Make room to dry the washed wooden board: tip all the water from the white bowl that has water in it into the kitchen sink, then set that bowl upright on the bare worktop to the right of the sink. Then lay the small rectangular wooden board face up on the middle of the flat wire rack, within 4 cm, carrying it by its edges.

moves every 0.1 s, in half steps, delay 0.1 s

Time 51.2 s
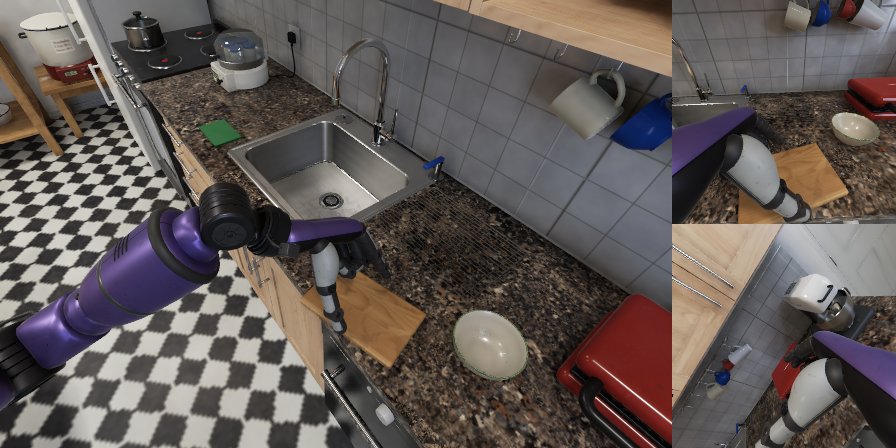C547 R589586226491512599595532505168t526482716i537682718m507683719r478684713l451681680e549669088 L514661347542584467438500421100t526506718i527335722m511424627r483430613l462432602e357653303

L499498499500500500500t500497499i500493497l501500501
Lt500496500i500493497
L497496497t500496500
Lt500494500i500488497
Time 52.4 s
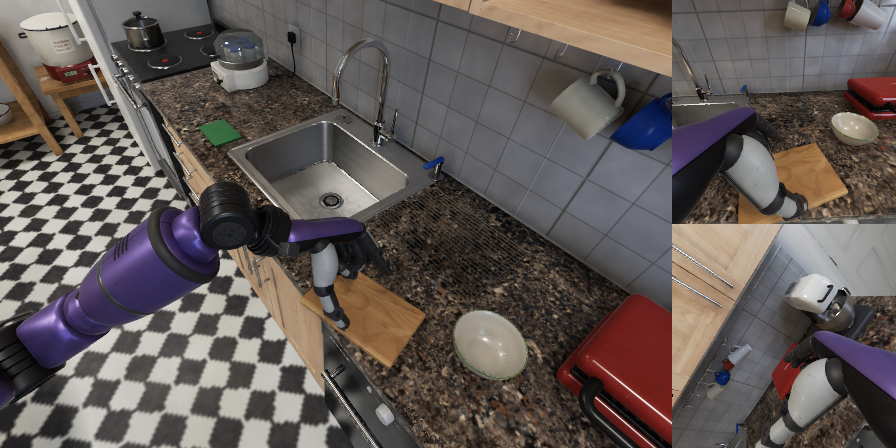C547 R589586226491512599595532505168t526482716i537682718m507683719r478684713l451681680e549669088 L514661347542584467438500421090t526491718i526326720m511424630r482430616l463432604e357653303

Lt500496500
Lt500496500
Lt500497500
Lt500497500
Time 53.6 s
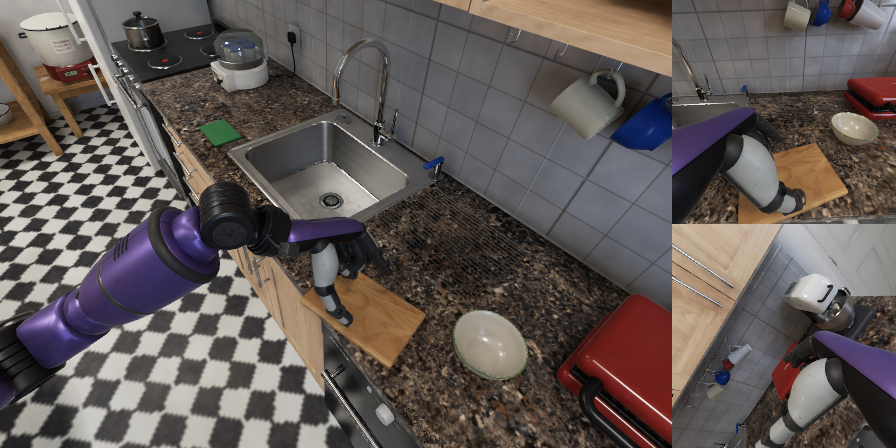C547 R589586226491512599595532505168t526482716i537682718m507683719r478684713l451681680e549669088 L514661347542584467438500421080t527482718i526326720m511424630r482430616l463432604e357653303

hold
Lt500498500
hold
hold
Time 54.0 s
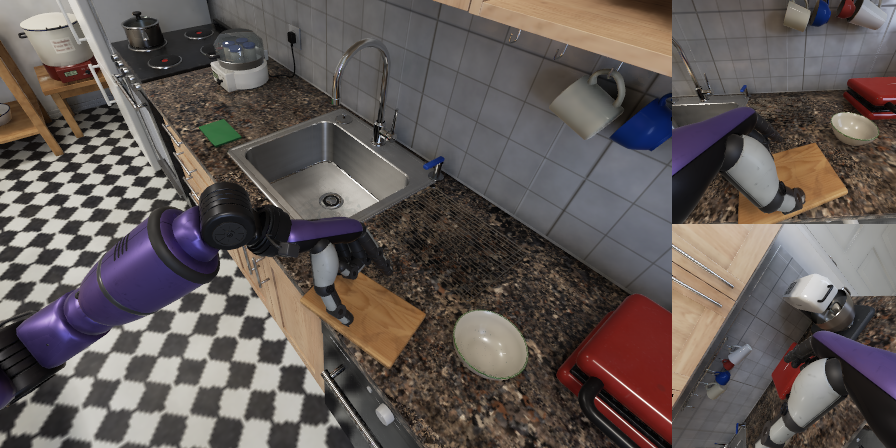C547 R589586226491512599595532505168t526482716i537682718m507683719r478684713l451681680e549669088 L514661347542584467438500421079t527480718i526326720m511424630r482430616l463432604e357653303

Lt500498500
Lt499500500i499500500m500500499
Lt500490499i500511502m500500496r500499496l501499497
Lt500499500i500501499m501500500r500499500l501500500
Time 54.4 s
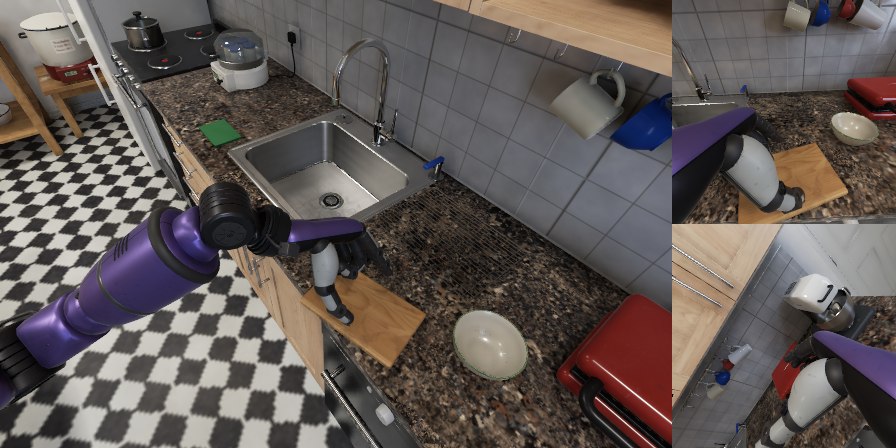C547 R589586226491512599595532505168t526482716i537682718m507683719r478684713l451681680e549669088 L514661347542584467438500421077t526479718i526327720m511424630r482430616l463432604e357653303

Lt500499500i500499498m500500501r500500501l500500501
Lt499500500i500497498
Lt500499500i500504500
Li500506500
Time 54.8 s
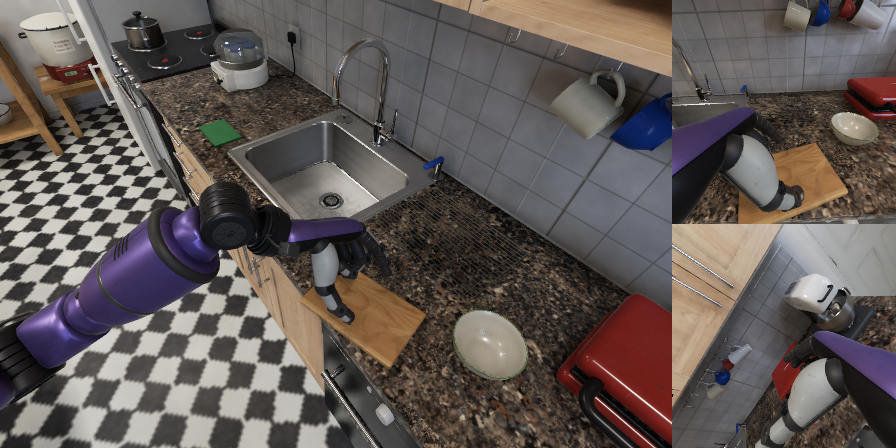C547 R589586226491512599595532505168t526482716i537682718m507683719r478684713l451681680e549669088 L514661347542584467438500421071t526475717i526331719m511424630r483430616l462432604e357653303

Lt500499500i500505500
Li500504500
Li500505500
Li500505500
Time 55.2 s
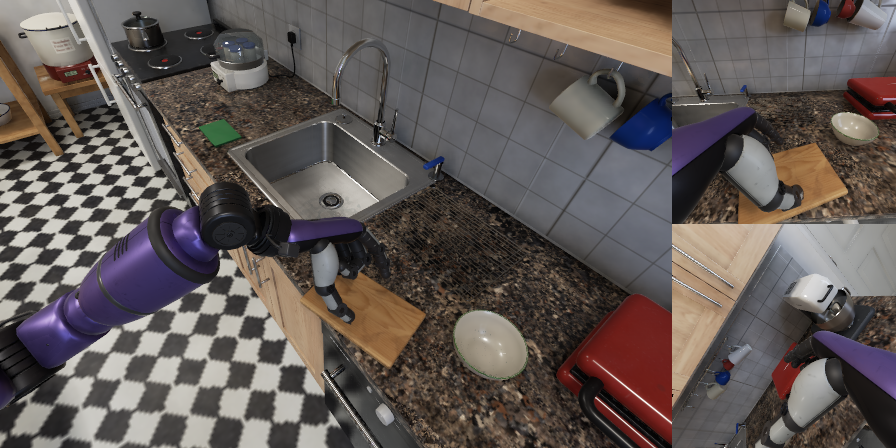C547 R589586226491512599595532505168t526482716i537682718m507683719r478684713l451681680e549669088 L514661347542584467438500421067t526474717i526338719m511424630r483430616l462432604e357653303

Lt500499500i500505500
Li500505500
Lt500504500i500505500
Lt500504500i500505500
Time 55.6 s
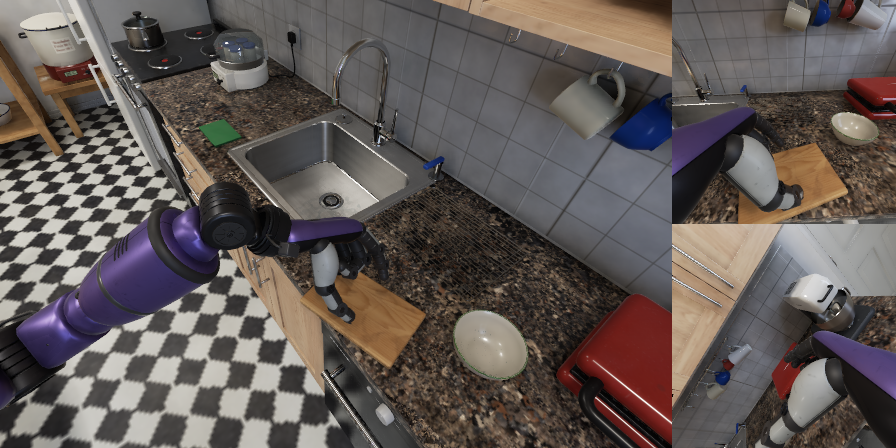C547 R589586226491512599595532505168t526482716i537682718m507683719r478684713l451681680e549669088 L514661347542584467438500421064t526474717i526345719m511424630r483430616l462432604e357653303

Li500505500
Lt500502500i500505500
Li500505500
Li500505500
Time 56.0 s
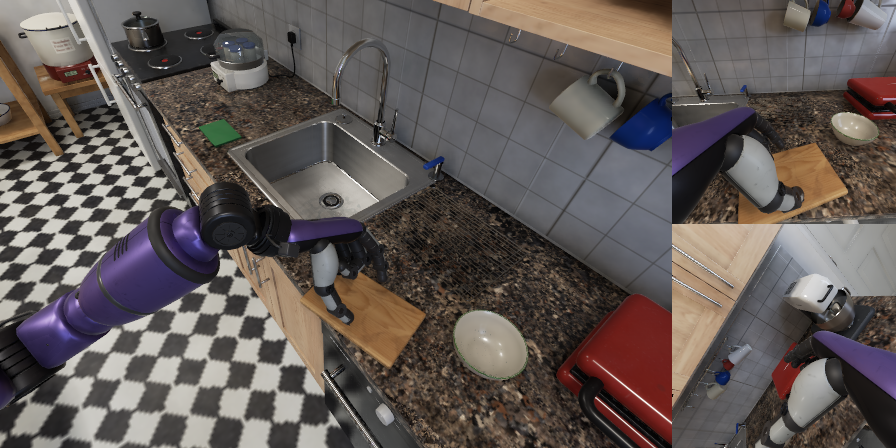C547 R589586226491512599595532505168t526482716i537682718m507683719r478684713l451681680e549669088 L514661347542584467438500421064t526478717i526352719m511424630r483430616l462432604e357653303

Li500505500
Li500505500
Li500505500
Li500505500
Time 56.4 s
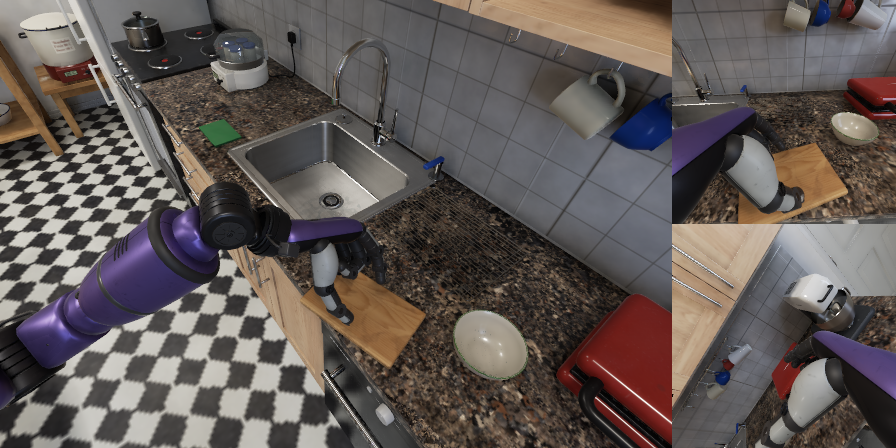C547 R589586226491512599595532505168t526482716i537682718m507683719r478684713l451681680e549669088 L514661347542584467438500421061t526478717i527358719m511424630r483430616l462432604e357653303

Li500505500
Li500505500
Li500505500
Li500505500
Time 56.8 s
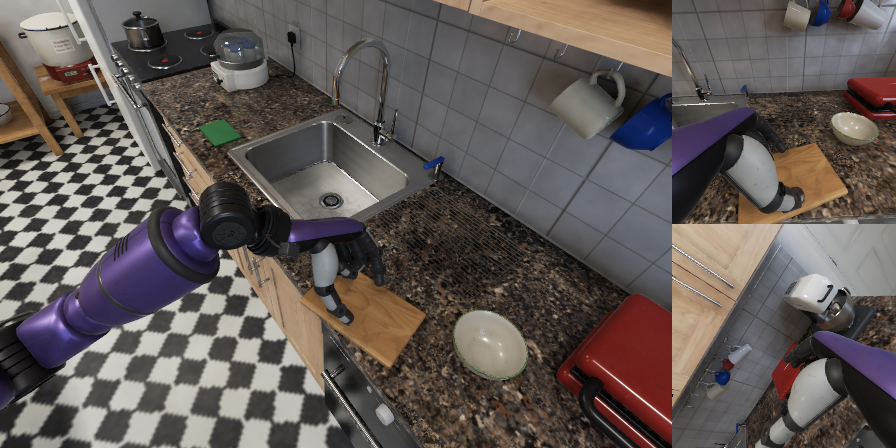C547 R589586226491512599595532505168t526482716i537682718m507683719r478684713l451681680e549669088 L514661347542584467438500421058t526478717i527364719m511424630r483430616l462432604e357653303

Li500505500
Li499505500
Li499505500
Li500505500
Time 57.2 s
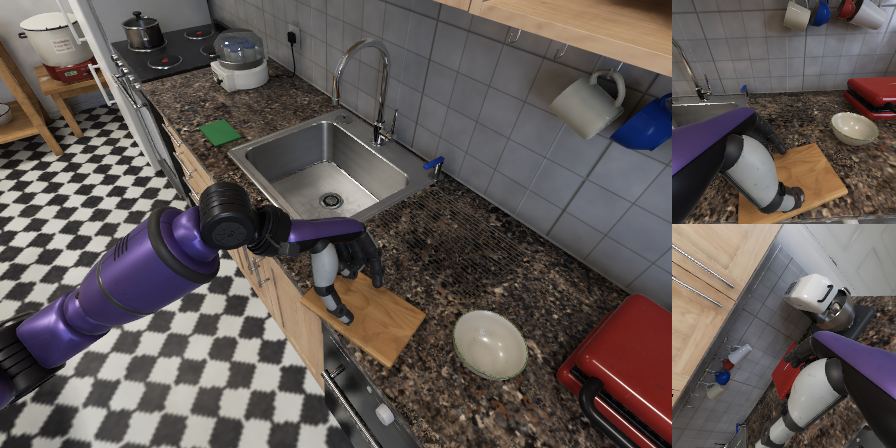C547 R589586226491512599595532505168t526482716i537682718m507683719r478684713l451681680e549669088 L514661347542584467438500421056t526478717i526369720m511424630r483430616l462432604e357653303

Li500506500
Lt500497500i500490500
Lt500505500i500480500
Lt500514500i500476500
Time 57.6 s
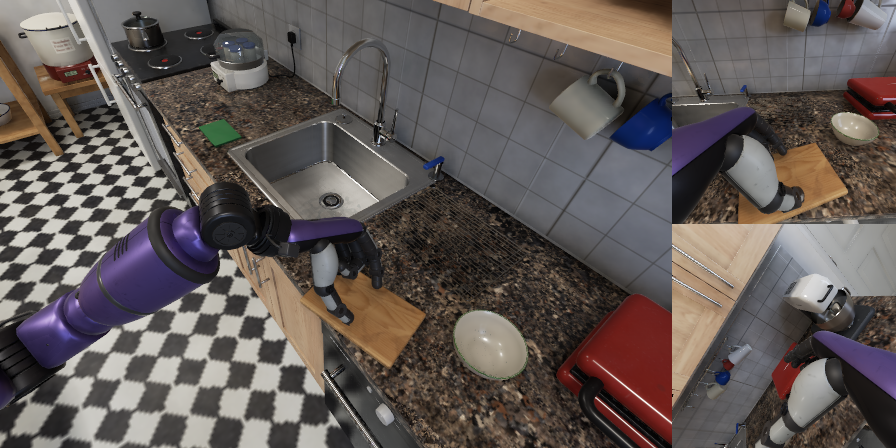C547 R589586226491512599595532505168t526482716i537682718m507683719r478684713l451681680e549669088 L514661347542584467438500421056t526477717i526367720m511424630r483430616l462432604e357653303

Lt500522500i500475499
Lt500523501i500474500
Lt501520500i500480500
Lt501517499i501488500
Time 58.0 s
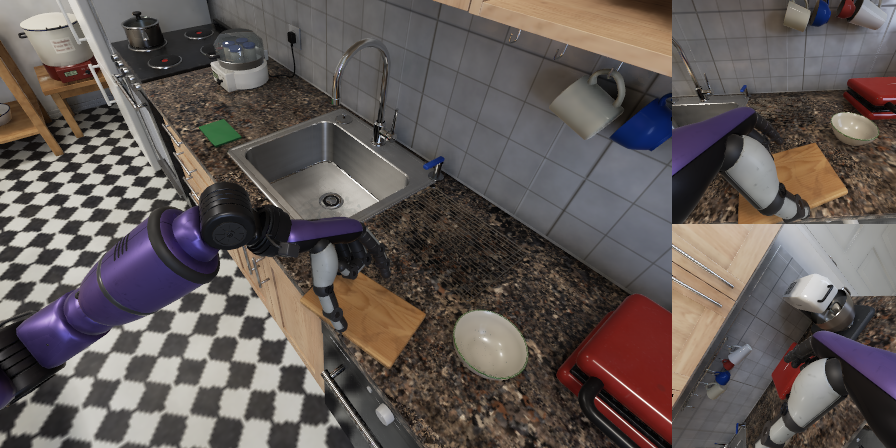C547 R589586226491512599595532505168t526482716i537682718m507683719r478684713l451681680e549669088 L514661347542584467438500421105t526507718i526328720m511424630r483430616l462432604e357653303

Li500493499
Lt500507499i500493498
hold
hold
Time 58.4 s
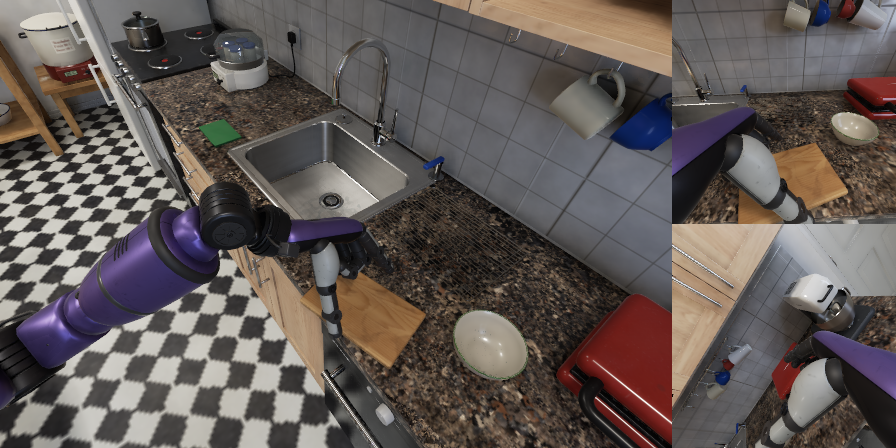C547 R589586226491512599595532505168t526482716i537682718m507683719r478684713l451681680e549669088 L514661347542584467438500421120t527519716i526321718m511424630r483430616l462432604e357653303

Lt500498501i500499500
Lt500497501
hold
hold
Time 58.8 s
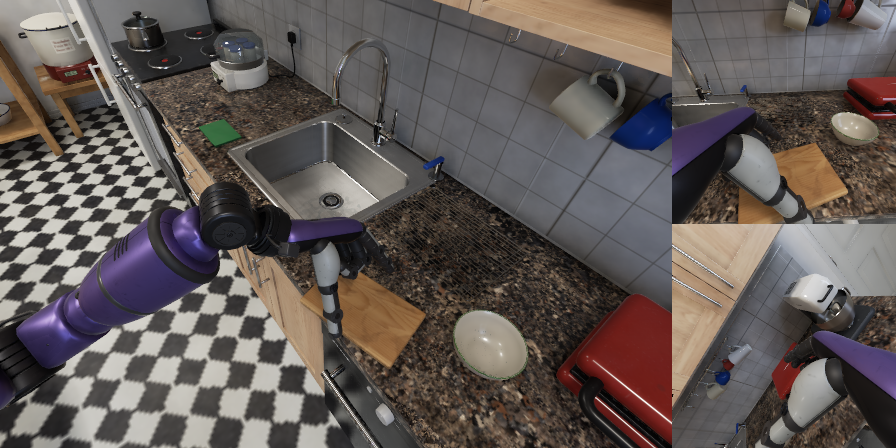C547 R589586226491512599595532505168t526482716i537682718m507683719r478684713l451681680e549669088 L514661347542584467438500421118t527516717i526320718m511424630r483430616l462432604e357653303

L499516499501500499500t500498501i500503501
L497532500503500497500
L499536499501500496500
L497526500t499499500
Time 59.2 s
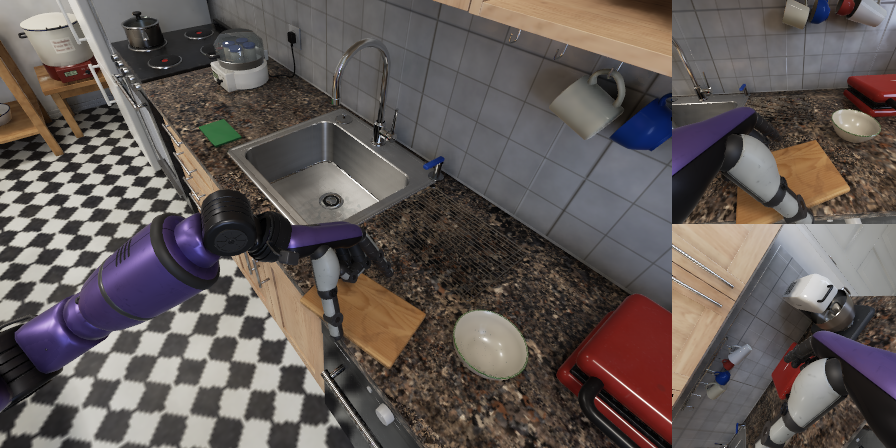C547 R589586226491512599595532505168t526482716i537682718m507683719r478684713l451681680e549669088 L514665347543584468438501422115t527514718i527323719m511424630r483430616l462432604e356654302

L497522500t499500500
L497520497501498499500
L497512497
hold
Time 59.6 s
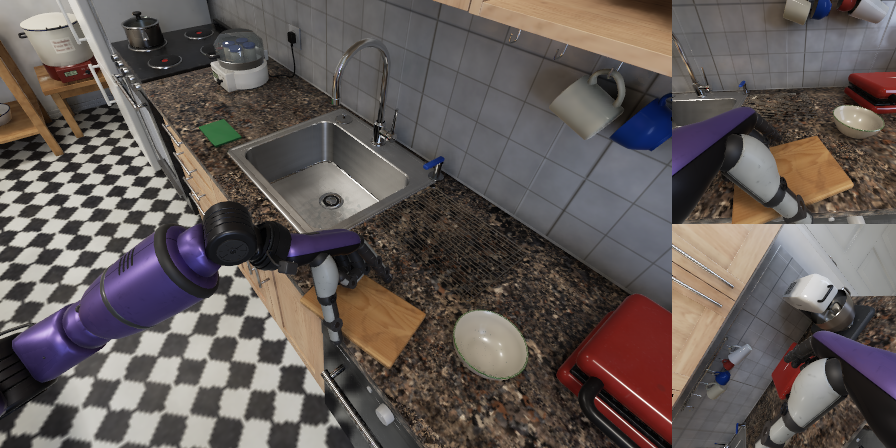C547 R589586226491512599595532505168t526482716i537682718m507683719r478684713l451681680e549669088 L515670347544584468438502421115t526514717i527323719m511424630r483430616l462432604e355656299

hold
Lt500499500
Lt500496500i500505500
Lt500501500
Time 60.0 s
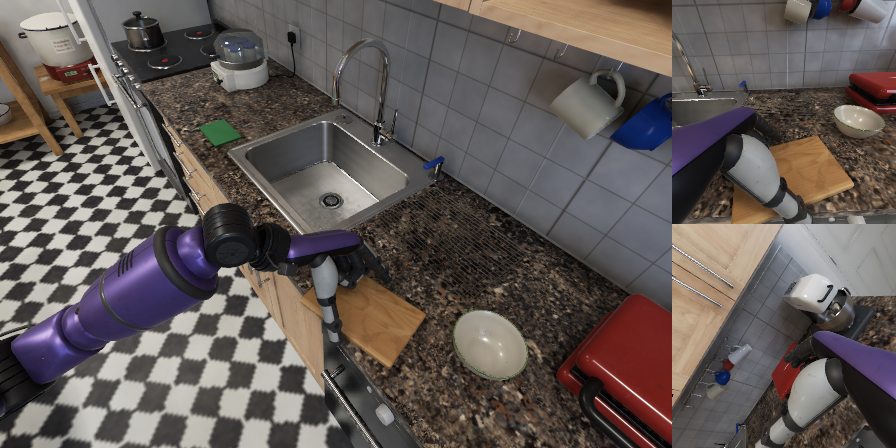C547 R589586226491512599595532505168t526482716i537682718m507683719r478684713l451681680e549669088 L514670347544584468439502421114t526514717i527323719m511424630r483430616l462432604e354657298

Lt500501500i500505500
Li500505500
Li499506500
Li499506500
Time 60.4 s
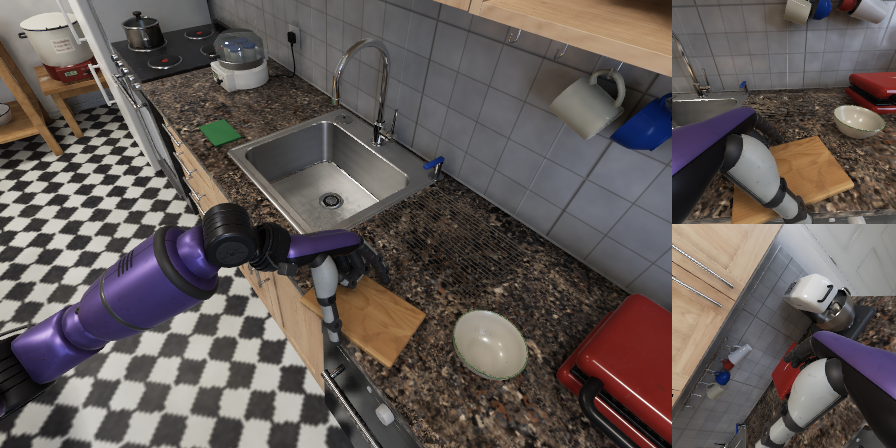C547 R589586226491512599595532505168t526482716i537682718m507683719r478684713l451681680e549669088 L515670347545584468439503421111t526515717i527331719m511424630r483430616l462432604e354657298

Li499506500
L499500499i500506500
Li500507500
Li500507500
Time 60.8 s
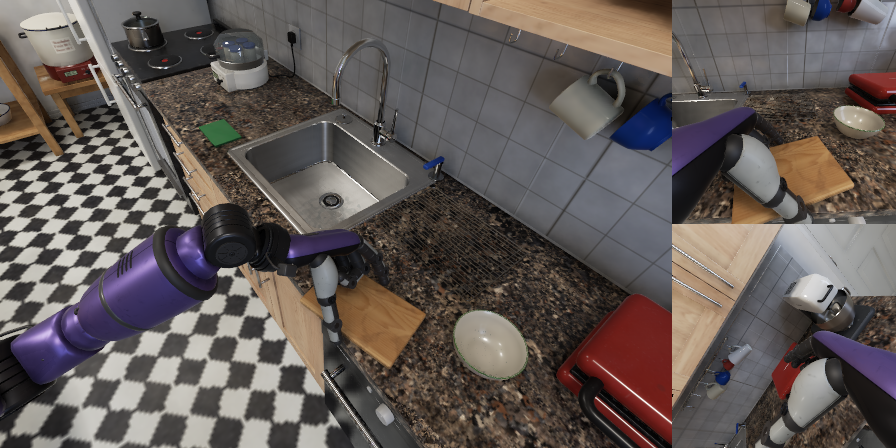C547 R589586226491512599595532505168t526482716i537682718m507683719r478684713l451681680e549669088 L515670347545584469439503421108t526515717i527337719m511424630r483430616l462432604e354657298

Lt500499501i500503501
Lt500489503i500512502m500500498r500500498l501500498
Lt500478505i500522502m500501494r500500495l501499495
Lt500470505i501530500r500500495
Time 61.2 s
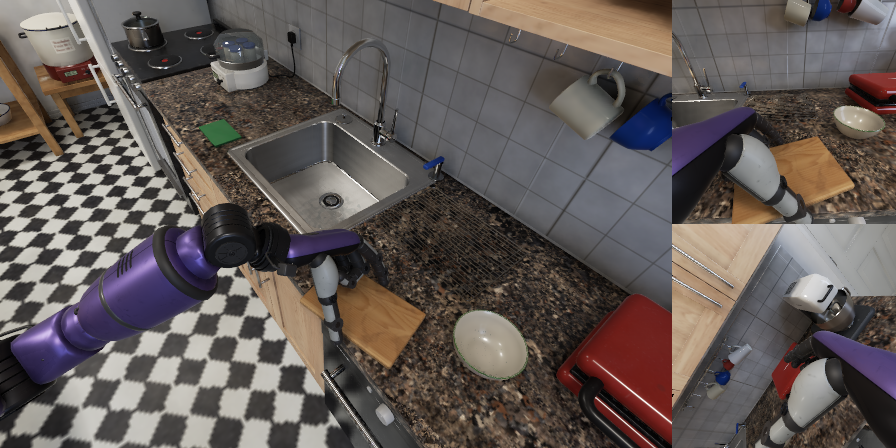C547 R589586226491512599595532505168t526482716i537682718m507683719r478684713l451681680e549669088 L515670347545584469439503421105t526513718i527339720m511424627r483430613l463431602e354657298

Lm500500494r500500495l501499496
Lm501500494r500499495l501499496
Lm501500495r500499495l501499496
Lm500500495r500499495l501499496
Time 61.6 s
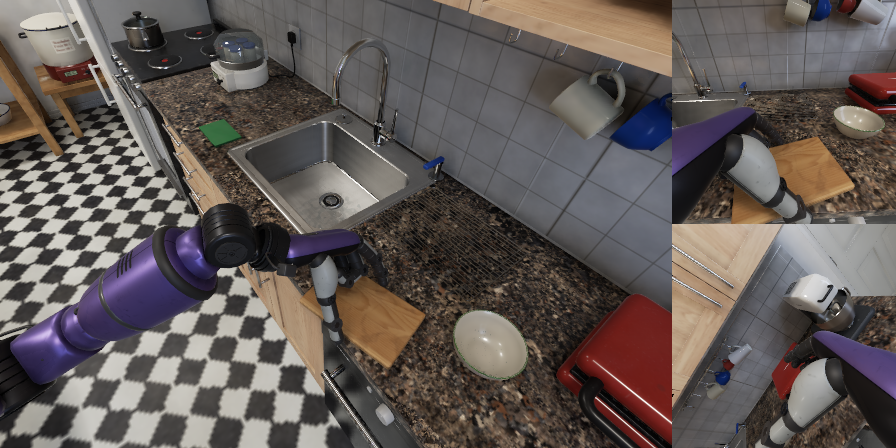C547 R589586226491512599595532505168t526482716i537682718m507683719r478684713l451681680e549669088 L515670347545584469439503421103t526512718i527341720m511424620r483429607l463430597e354657298

Lm500500495r500499495l500499496
L499500499m500500495r499499495l500499496
L499488499m500499495r499499496l500499496
L499474499r499498497l500499497
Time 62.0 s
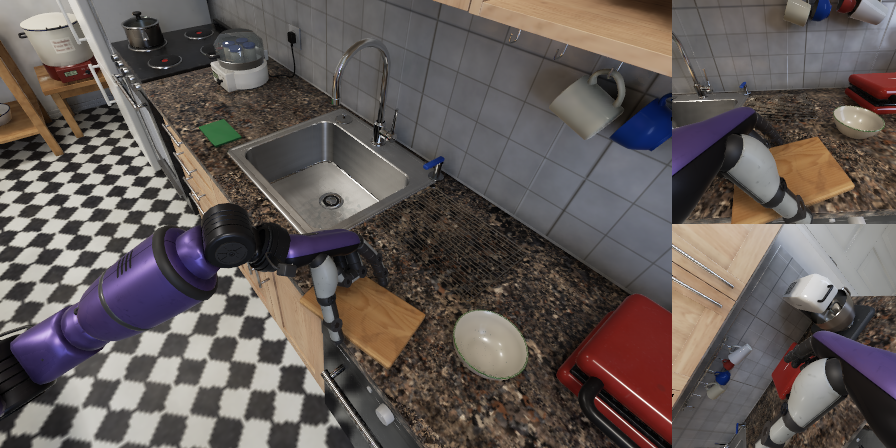C547 R589586226491512599595532505168t526482716i537682718m507683719r478684713l451681680e549669088 L514669347545584468439503421103t525512718i526341719m511424613r483428601l462428591e354656298

L499458499t502473505m500498497r500498498l500499498
L497450500m500498498r500497498
L497454500
L497466500
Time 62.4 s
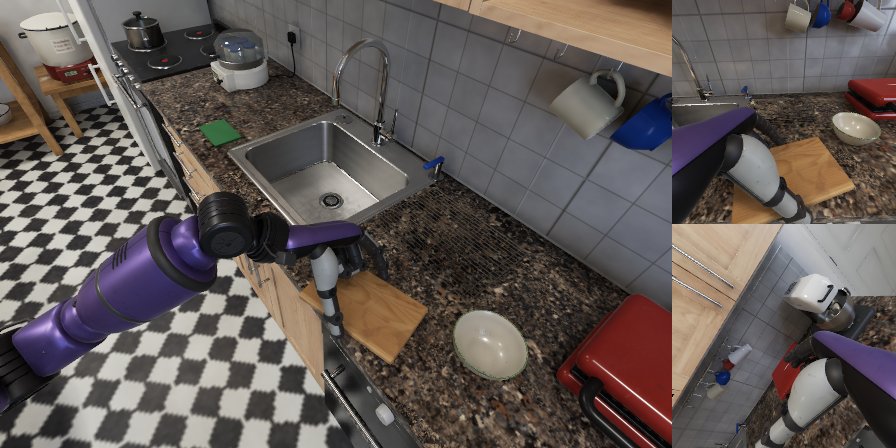C547 R589586226491512599595532505168t526481716i537682718m507683719r478684713l451681680e549669088 L514661347545584469439503421105t526512718i526341719m511421609r483425598l461427589e356654302

L499480499
hold
hold
hold
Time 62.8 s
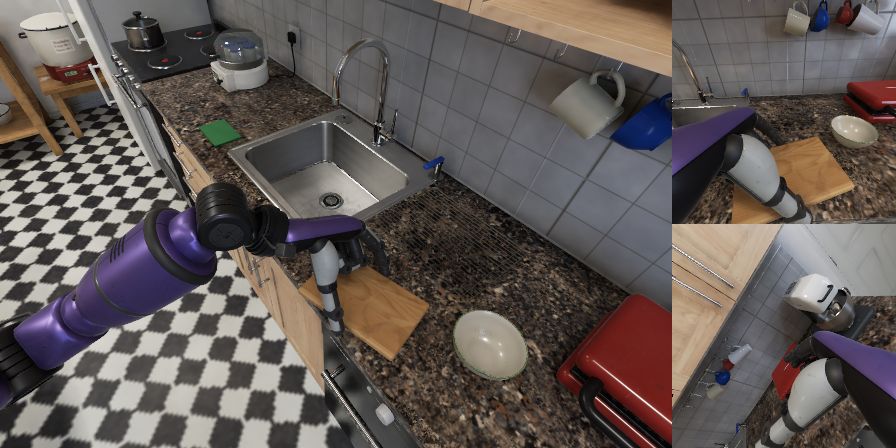C547 R589586226491512599595532505168t526482716i537682718m507683719r478684713l451681680e549669088 L515659347544584468439502421105t526512718i526341719m511421609r483425598l461427589e357653303

L515492517
L535488533
L555484552
L569482564
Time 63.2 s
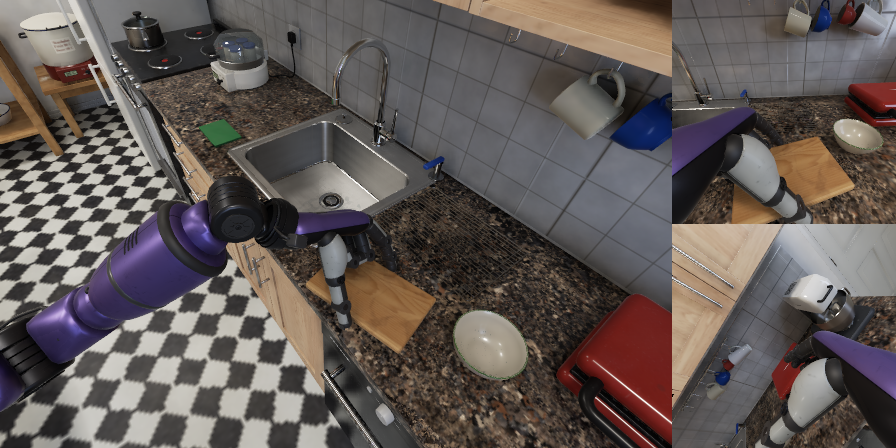C547 R589586226491512599595532504168t526481716i537682718m507683719r478684713l451681680e549669088 L522658354543584467438501422105t526512718i526341719m511421609r483425598l461427589e365651307

L574480570501498499500
L576480571
L577482573
L579484574
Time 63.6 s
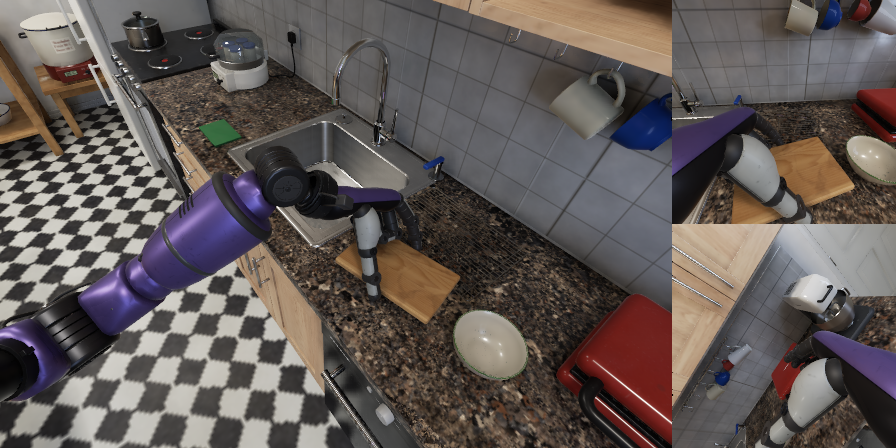C547 R589586226491512599595532504168t526481716i537682718m507683719r478684713l451681680e549669088 L539656369541584464436499423105t526512718i526341719m511421609r483425598l461427589e386644315

L577486573
L577488573
R497498497 L577492573
L579494571
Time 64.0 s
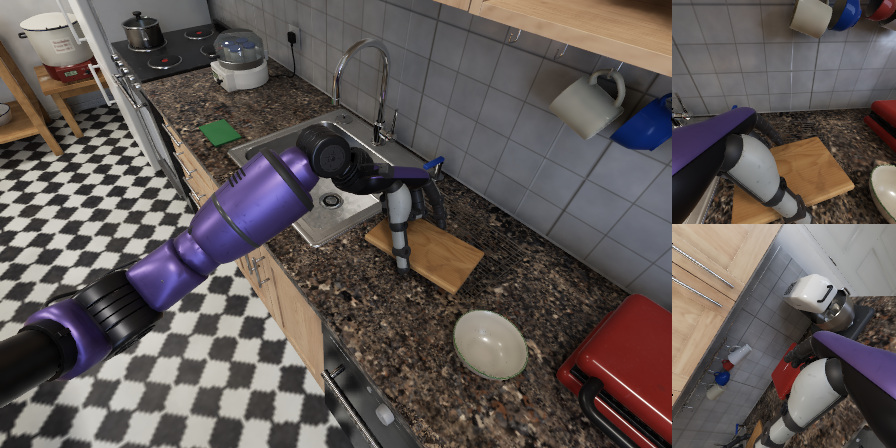C547 R589586226491512599595532504168t526481716i537682718m507683719r478684713l451681680e549669088 L554655383541583463435498424105t526512718i526341719m511421609r483425598l461427589e402636319

L576496571
L573500568
L554516553
L532532533
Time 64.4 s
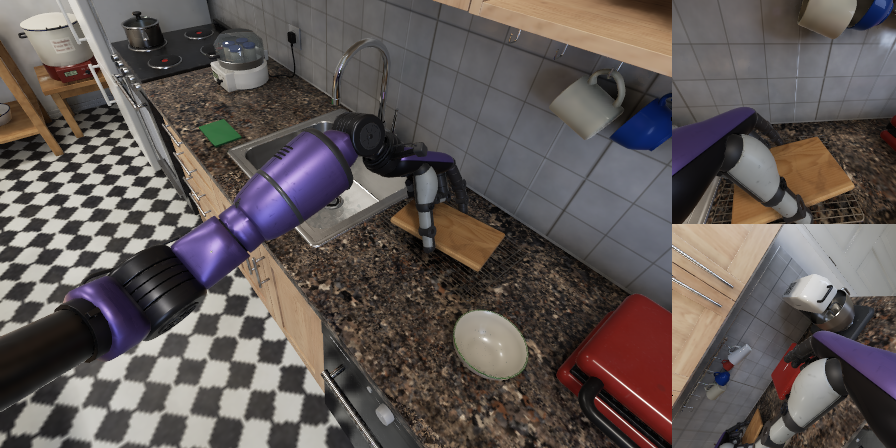C547 R589587226491513599595532504168t526481716i537682718m507683719r478684713l451681680e549669088 L572657399541583462434498425105t526512718i526341719m511421609r483425598l461427589e428618321

L512538514
L502530504508490497500
L499524499
L497518497
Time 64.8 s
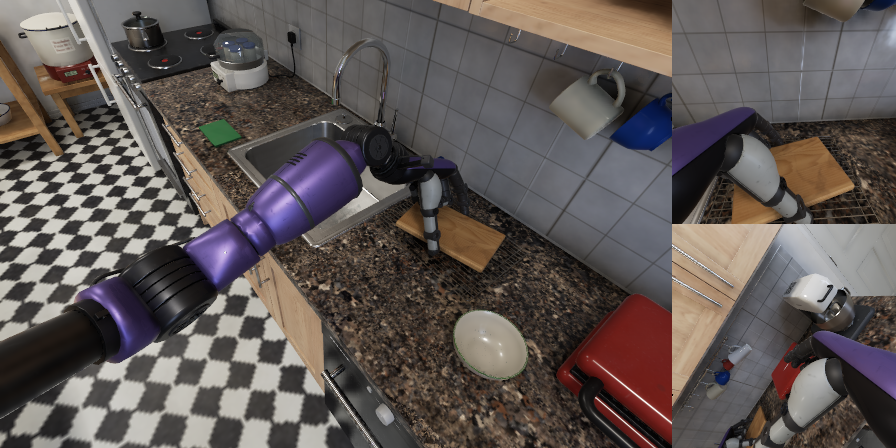C547 R589586226491512599595532505168t526481716i537682718m507683719r478684713l451681680e549669088 L574664402543583465437500422105t526512718i526341719m511421609r483425598l461427589e429620320

L496510496
hold
L497498497
hold
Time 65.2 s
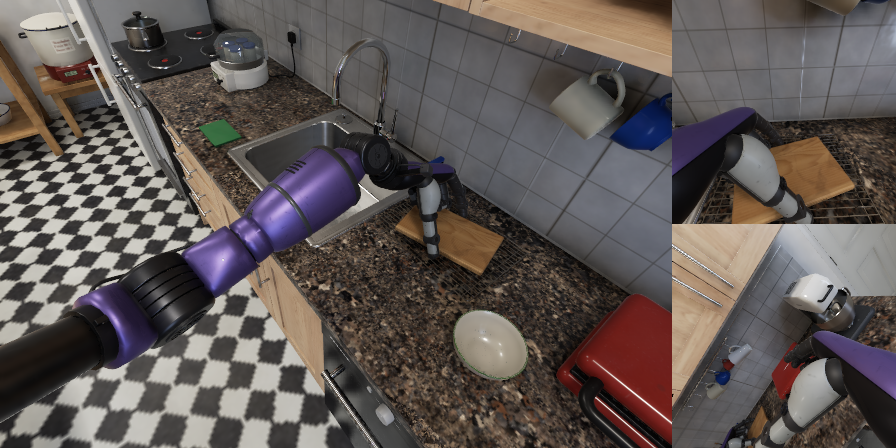C547 R589586226491512599595532505168t526481716i537682718m507683719r478684713l451681680e549669088 L574667402544584467438501421105t526512718i526341719m511421609r483425598l461427589e428623319

L497500497t500479504i501521501
Lt500493502i500507501
Lt500501500i500499500
L499502499t500502500i500498500
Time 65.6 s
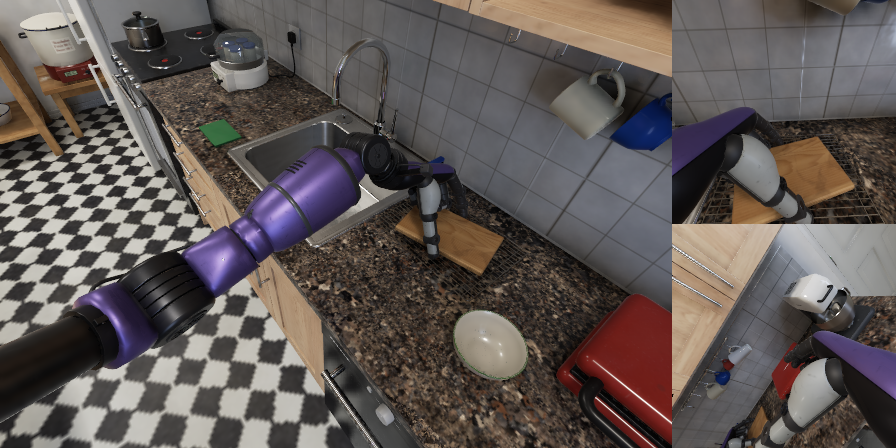C547 R589586226491512599595532505168t526481716i537682718m507683719r478684713l451681680e549669088 L574667401544584467438501421106t526513718i526340720m511421609r483425598l461427589e428623318

Lt500503499i500497500
L497500497t500502499i500496500
L497496497t500503499i500479498m500502509r500500505l501503506
L497476497t499503499i500477496m500501510r500502507l500502505
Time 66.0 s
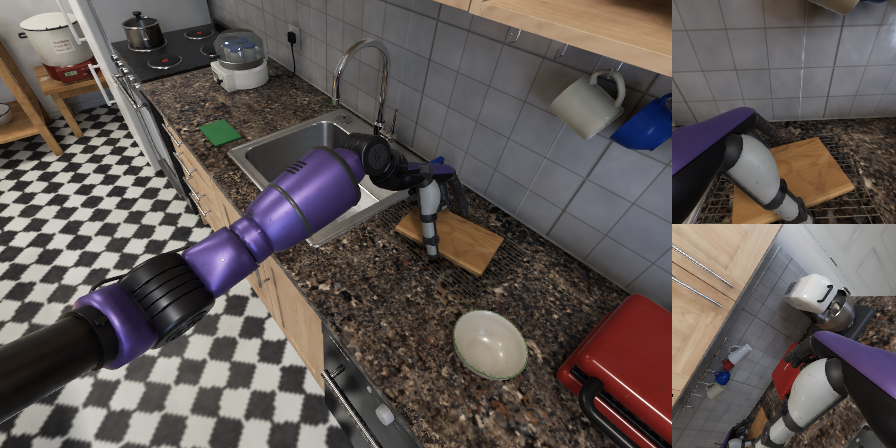C547 R589586226491512599595532505168t526481716i537682718m507683719r478684713l451681680e549669088 L574667401544584467438501421114t527517717i526330719m511422612r483425600l462428590e428623318

L497452497i500486497m500501510r500506508l501503510
L493434499i501498500m500500510r500503509l501501506
L483430501500500497500i500502501m500501509r500501508l501500505
L460432501494502492500i500502501m500501507r500499506l501500503
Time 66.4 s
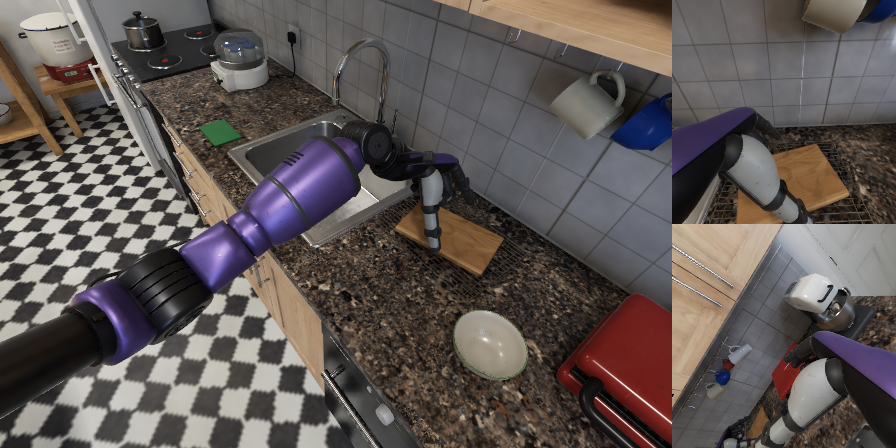C547 R589586226491512599595532505168t526481716i537682718m507683719r478684713l451681680e549669088 L574657401545584468439502421123t526519716i527316717m511423625r483430610l462431600e427622320

L436436501488502486500r500500504l501501504
L418438500484502482500
L411440499482504481500
L412444500481506482500
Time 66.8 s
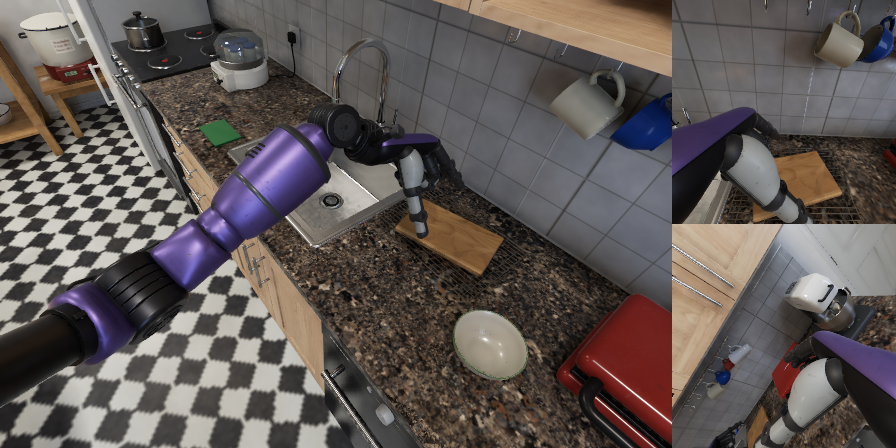C547 R589586226491512599595532505168t526481716i537682718m507683719r478684713l451681680e549669088 L558641400555575464441505420122t526519716i526318717m511424629r483430615l463431604e411629321

R499498499 L418448503480506484500
L435460502483506486500
L453472500487506491500
L477484498
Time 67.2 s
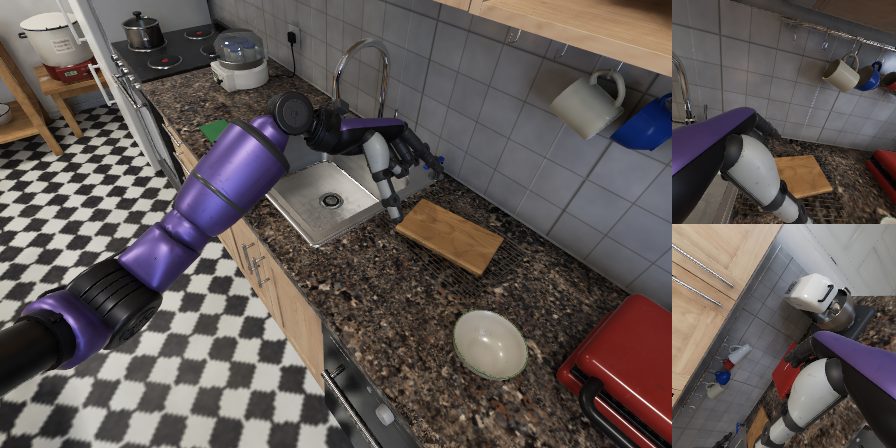C547 R588586226491512599595532505168t526481716i537682718m507683719r478684713l451681680e549669088 L546632400562566457440504420122t526519716i526318717m511424629r483430615l463431604e402632322

hold
hold
hold
hold
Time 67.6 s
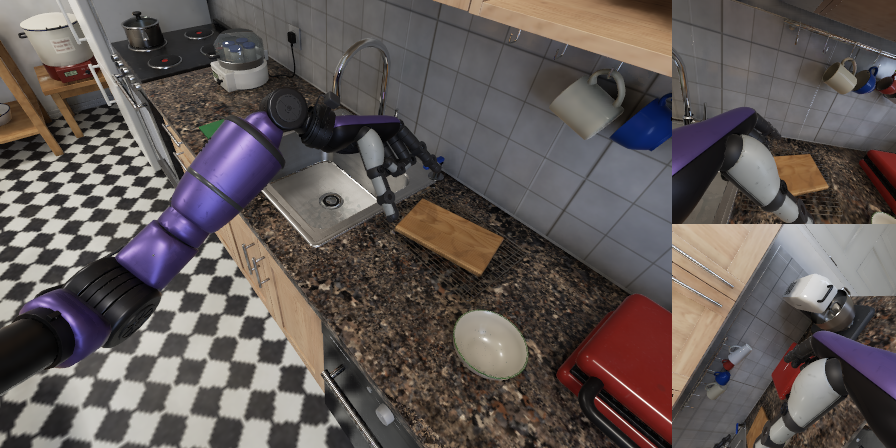C547 R589586226491512599595532505168t526481716i537682718m507683719r478684713l451681680e549669088 L544631400561564454439502421122t526519716i526318717m511424629r483430615l463431604e401632322

hold
hold
L497496500
L497496500
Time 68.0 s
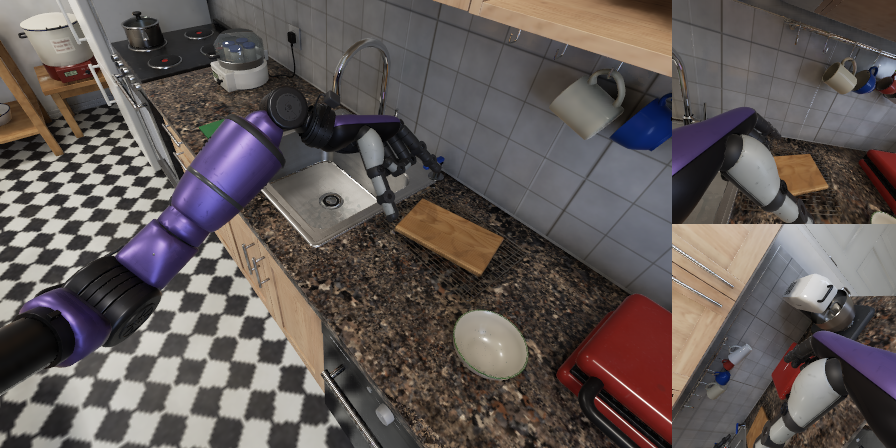C547 R589586226491512599595532505168t526481716i537682718m507683719r478684713l451681680e549669088 L544631400561564454439502421122t526519716i526318717m511424629r483430615l463431604e401631322

hold
hold
hold
hold
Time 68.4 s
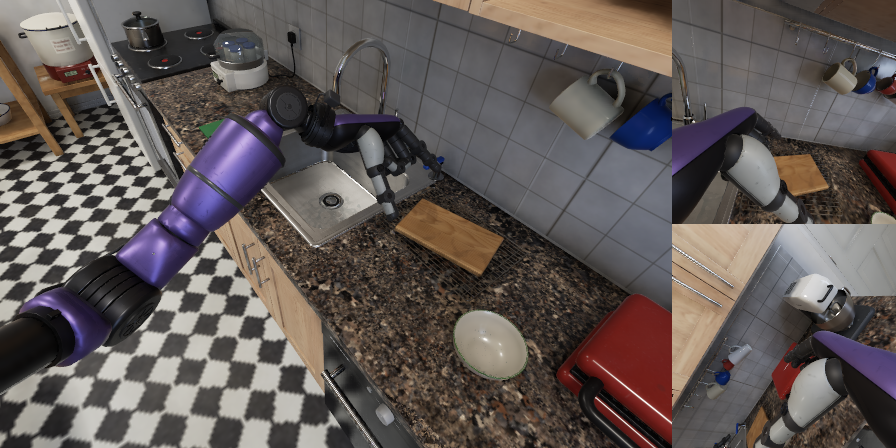C547 R589586226491512599595532505168t526481716i537682718m507683719r478684713l451681680e549669088 L544631400561564454439502421122t526519716i526318717m511424629r483430615l463431604e401631322

hold
hold
hold
hold
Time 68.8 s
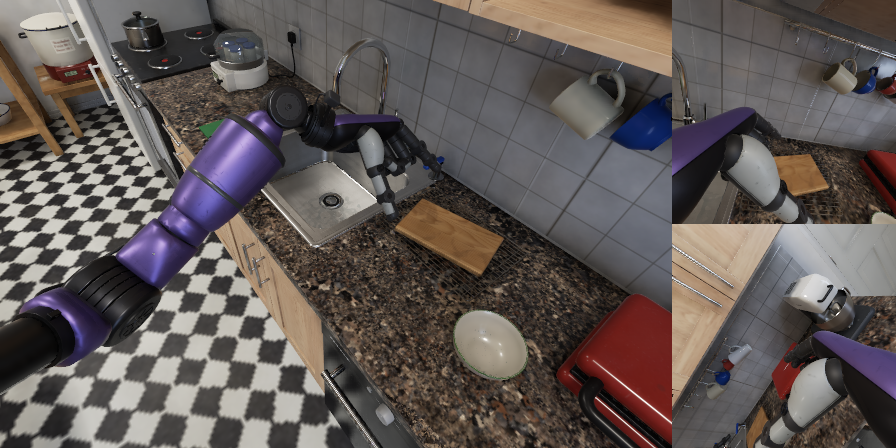C547 R589586226491512599595532505168t526481716i537682718m507683719r478684713l451681680e549669088 L544631400561564454439502421122t526519716i526318717m511424629r483430615l463431604e401631322

hold
hold
hold
hold
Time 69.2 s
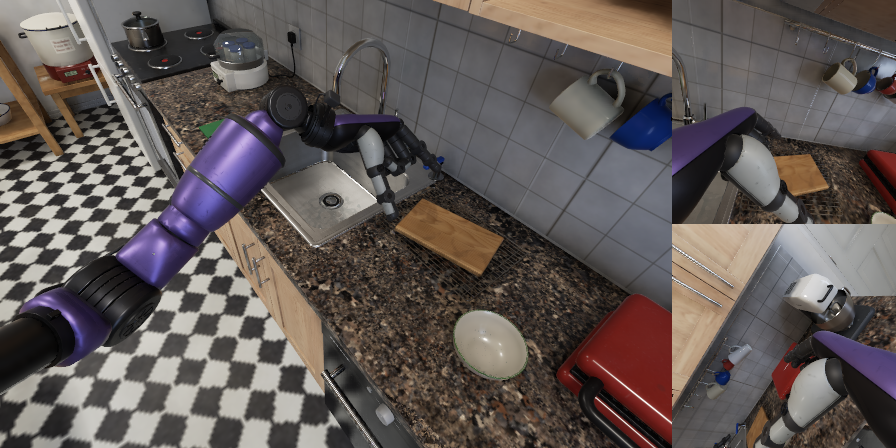C547 R589586226491512599595532505168t526481716i537682718m507683719r478684713l451681680e549669088 L544631400561564454439502421122t526519716i526318717m511424629r483430615l463431604e401631322

hold
hold
hold
hold
